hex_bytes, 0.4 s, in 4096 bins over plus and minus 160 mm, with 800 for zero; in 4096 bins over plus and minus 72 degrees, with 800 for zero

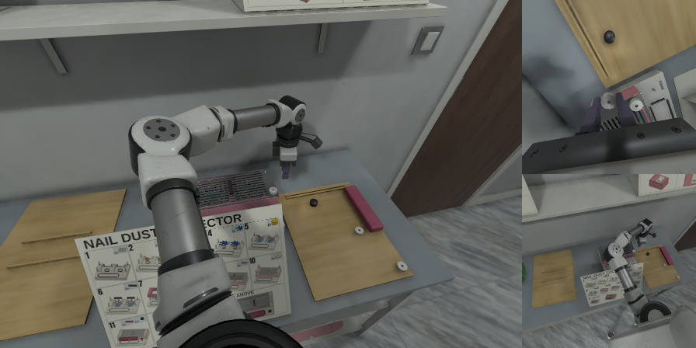R 80 533 561, 1 100 -1, -3 -1 -100, 26. Base. Camera 673, 0 70 72, 100 0 0

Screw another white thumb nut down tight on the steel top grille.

65762F7A180A7FA63CDCF800800800
